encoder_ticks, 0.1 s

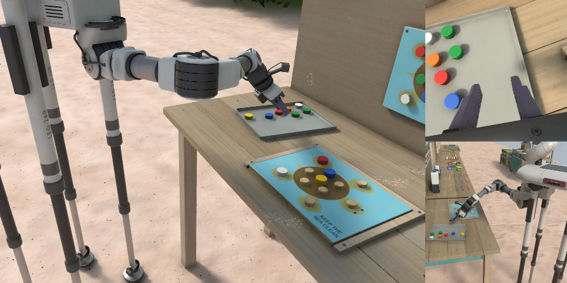R joints 26 96 -97 119 -123 60 65, 705 317 82, 48 40 -78, 64 -77 0, 42. Torso joints 649. Base. Camera 866 -817 570, -30 82 -49, 93 35 3
2349,3140,942,3406,643,2734,2790,42,649,0,0,2048

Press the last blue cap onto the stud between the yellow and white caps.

2277,3123,935,3414,617,2764,2829,42,649,0,0,2048
